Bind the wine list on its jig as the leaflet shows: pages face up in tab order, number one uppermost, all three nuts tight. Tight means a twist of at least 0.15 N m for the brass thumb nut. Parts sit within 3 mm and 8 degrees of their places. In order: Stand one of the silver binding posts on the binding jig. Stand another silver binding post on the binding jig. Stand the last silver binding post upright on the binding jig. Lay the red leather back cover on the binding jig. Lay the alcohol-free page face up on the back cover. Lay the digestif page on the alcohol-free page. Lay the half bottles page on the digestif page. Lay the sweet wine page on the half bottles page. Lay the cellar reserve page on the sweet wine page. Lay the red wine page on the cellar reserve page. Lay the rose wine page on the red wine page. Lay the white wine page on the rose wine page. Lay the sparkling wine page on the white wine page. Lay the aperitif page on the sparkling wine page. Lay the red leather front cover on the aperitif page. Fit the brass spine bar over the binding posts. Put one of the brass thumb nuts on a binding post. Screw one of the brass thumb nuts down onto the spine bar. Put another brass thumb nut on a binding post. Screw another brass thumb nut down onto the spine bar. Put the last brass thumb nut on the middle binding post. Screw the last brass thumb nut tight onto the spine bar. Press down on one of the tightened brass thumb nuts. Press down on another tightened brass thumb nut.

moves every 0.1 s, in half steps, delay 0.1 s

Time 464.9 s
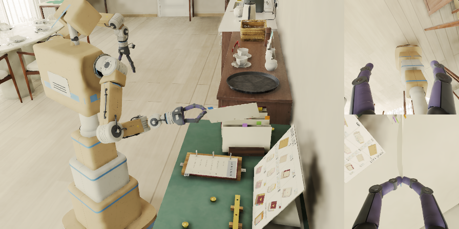C529 R525681576598480495492439579000t500495644i500507645e421681544 L416676729500600500574500433126t500575646i500426647e365598740

R443562440548488493500
R448566444548488493500
R452570449546486493500
R452578449546486493500
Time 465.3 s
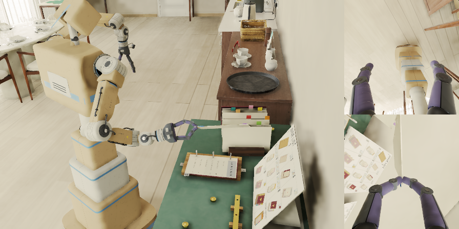C529 R513695564597476496482417553000t500495644i500507645e409678544 L416676729500600500574500433126t500575646i500426647e365598740

R456580453544486493500
R461578459540488495500
R467572464534490496500
R472568472530492496500t500520488i500467478
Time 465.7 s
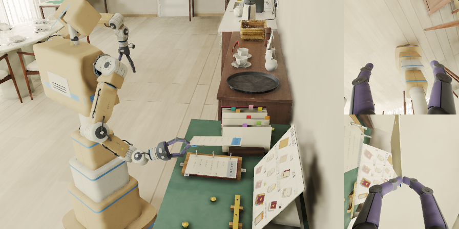C529 R505712554596472498474406523000t500495644i500507645e404684553 L416676729500600500574500433126t500575646i500426647e365598740

R481560481522494498500
R489554489
R496538494
R496518498
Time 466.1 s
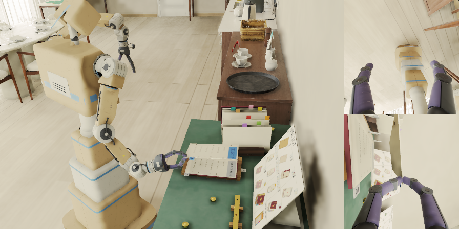C529 R502725551596471499472405510000t500495644i500507646e409693565 L416677729500600500574500433126t500575646i500426647e365598740

R498502500
hold
hold
hold
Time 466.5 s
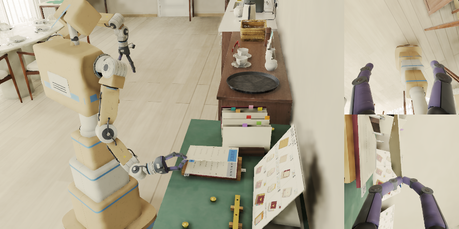C529 R502726551596472498472405511000t500495644i500507646e411694568 L416676729500600500574500433126t500575646i500426647e365598740

R494510502502500504500
R492522503504500506500
R494524502504500504500
R496520500502500502500
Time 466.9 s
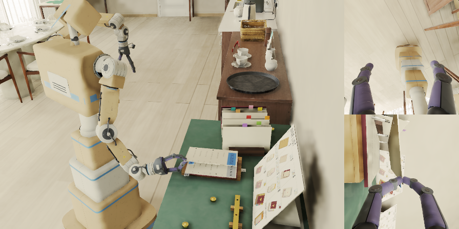C529 R501730551597474498475404509000t500495644i500507646e411695569 L416676729500600500574500433126t500575646i500426647e365598740

R498518502500500502500
R498518500498500504500
R498520498495502510500i500466477
R498520498493502517500
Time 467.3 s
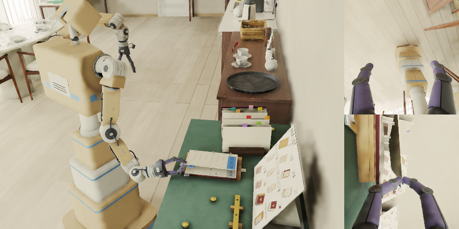C529 R501735551597477498477403509000t500495644i500507646e414697572 L416677729500600500574500433126t500575646i500426647e365598740

R496518500494504523500
R496514500496504524500
R496512500498504526500
R496508500498504524500
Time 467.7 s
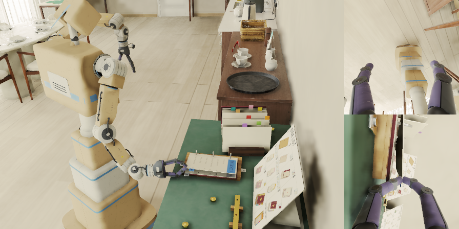C529 R501739551600493496494401514000t500495644i500507645e409693565 L416676729500600500574500433126t500575646i500426647e365598740

R496504500499502514500
Re503490484
hold
R496498500
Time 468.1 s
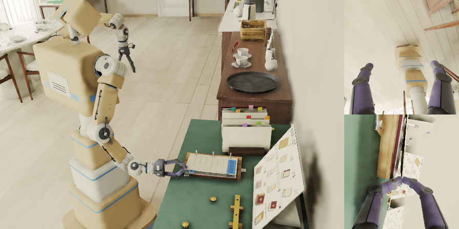C529 R501740551600502495503401514000t500495644i500507645e406688558 L416677729500600500574500433126t500575646i500426647e365598740

R496498500500500500500t500516492i500474484
Rt500505498i500490496
Rt500499500i500501500
Rt500497499i500503500
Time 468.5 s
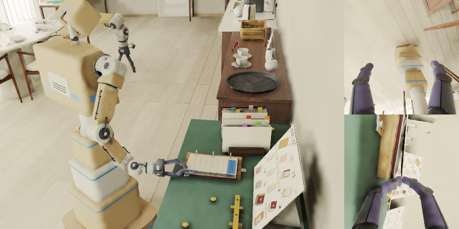C529 R501740551600502495503401514000t500494645i500507646e406688557 L416677729500600500574500433126t500575646i500426647e365598740

hold
hold
hold
Rt500497501
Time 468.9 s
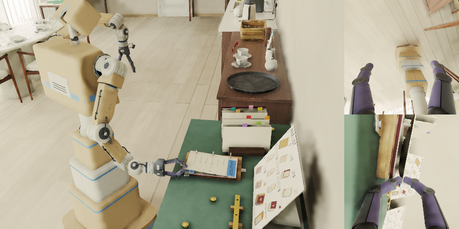C529 R501740551600502495503401515000t500493644i500510646e406688557 L416677729500600500574500433126t500575646i500426647e365598740

R496500496
R491500485t500496501
R482498471
R468488480496500498500
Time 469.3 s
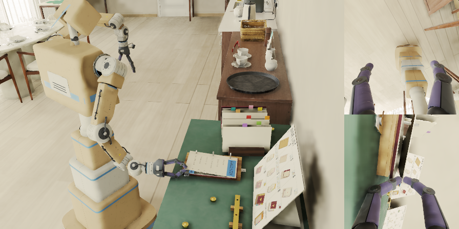C529 R500740550600503494503401514001t500493644i500510646e406688557 L416677729500600500574500433126t500575646i500426647e365598740

R464478503490500499500
R489468543478500500500
R521462575468500502500t500499500i500501500
R539462589462500503500t500499501i500501501
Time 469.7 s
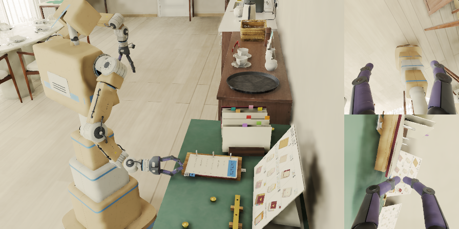C529 R497736554600503494505403526004t500489645i500510646e402684554 L416676729500600500574500433126t500575646i500426647e365598740

R539464591460498503500t500499501e530508496
R541466591458498505500t500499501i500501501
R543470589458498505500
R545474591458498503500t500499500
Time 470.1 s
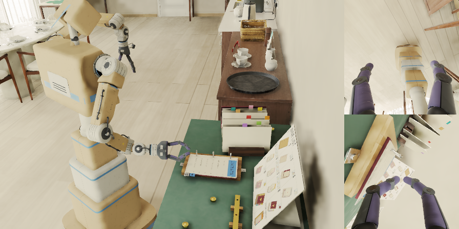C529 R506729573600505493508415553007t500488646i500511647e407686553 L416677729500600500574500433126t500575646i500426647e365598740

R547478593458498503500
R549484593460498505500
R551488593462498505500
R551492591464498505500
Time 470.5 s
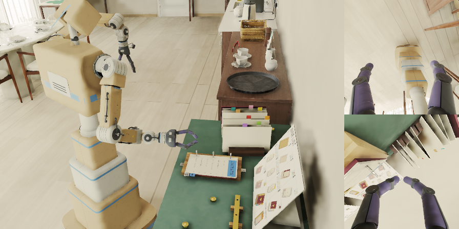C529 R517726593600506492510435575008t500487646i500512647e416693562 L416677729500600500574500433126t500575646i500426647e365598740

R551496589464498505500
R553496590462498507500
R553496590462498507500
R553498590462498507500
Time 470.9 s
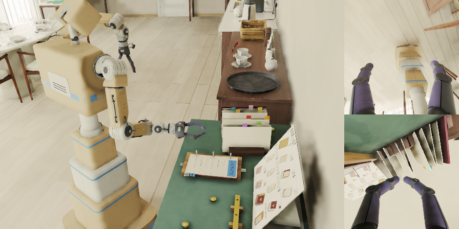C529 R529725612599508491511458590008t500487646i500512647e426699578 L416677729500600500574500433126t500575646i500426647e365598740

R553498590460498507500
R555498590460498507500
R550498583464496507500
R541496571470496506500
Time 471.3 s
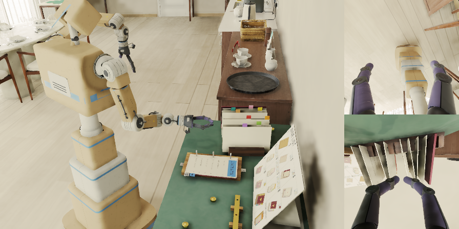C529 R541726631599509490511486598008t500487646i500512647e438700597 L416677729500600500574500433126t500575646i500426647e365598740

R530496552478498504500
R514496527488500503500
R503496510
hold
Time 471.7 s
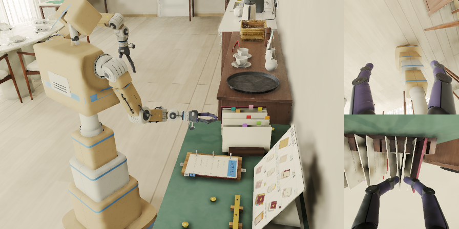C529 R547726641599510490510500599008t500487646i500512647e445697610 L416677729500600500574500433126t500575646i500426647e365598740

hold
R508516499507496508500
R520532503513494515500
R528528502513494515500
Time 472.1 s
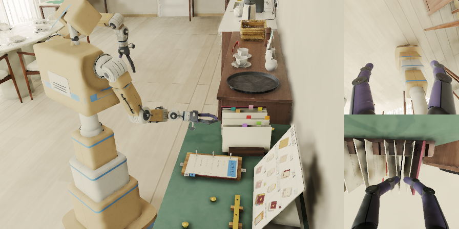C529 R548729641599514492509497600008t500487646i500512647e446697610 L416676729500600500574500433126t500575646i500426647e365598740

R530516500509496511500
R530500498
R524484496
R514466495
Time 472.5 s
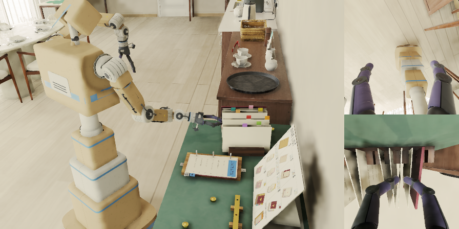C529 R555732641598521495507493599008t500487646i500512647e450695610 L416677729500600500574500433126t500575646i500426647e365598740

R504450494
R496442494
R494442494
R498446494
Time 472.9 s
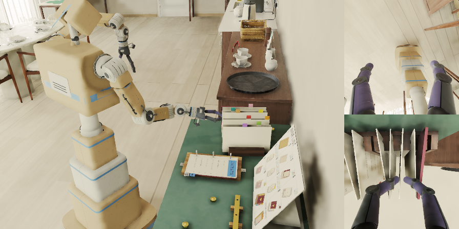C529 R556722640598521495507493599008t500487646i500512647e451696605 L416676729500600500574500433126t500575646i500426647e365598740

R498454494e511498485
R498470498
hold
hold
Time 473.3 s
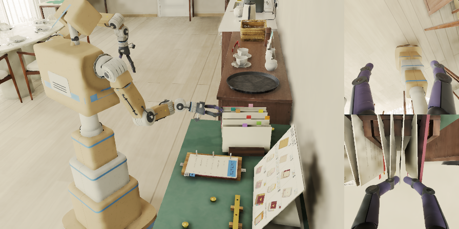C529 R556715640598521495507493600008t500487646i500512647e452696602 L416677729500600500574500433126t500575646i500426647e365598740

hold
hold
hold
R496496498
hold
